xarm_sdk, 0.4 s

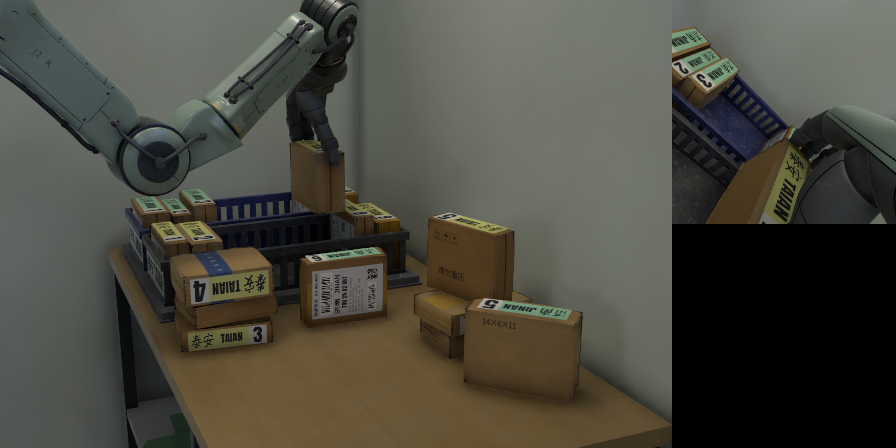R 673 111 222, 18 -3 -98, 13 99 0, 115, tips 19 -17 145, 28 131 145, 5 130 148, -16 125 145. Base. Camera -22 -1221 521, 46 84 -27, 88 -48 -1
arm.set_servo_cartesian([672.8, 110.7, 222.2, -179.8, 10.3, 172.5])
arm.set_gripper_position(850)
arm.move_thumb(18.7, -16.5, 144.7)
arm.move_index(27.9, 131.1, 145.2)
arm.move_middle(5.4, 130.0, 147.9)
arm.move_ring(-16.1, 125.3, 145.1)
base.move(0.0, 0.0, 0.0)

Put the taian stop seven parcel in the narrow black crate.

arm.set_servo_cartesian([673.8, 109.6, 213.1, -180.3, 10.5, 172.9])
arm.set_gripper_position(838)
arm.move_thumb(16.2, -7.8, 146.0)
arm.move_index(27.6, 118.2, 149.1)
arm.move_middle(5.4, 119.7, 149.1)
arm.move_ring(-16.2, 125.9, 145.2)
base.move(0.1, 0.0, 0.0)
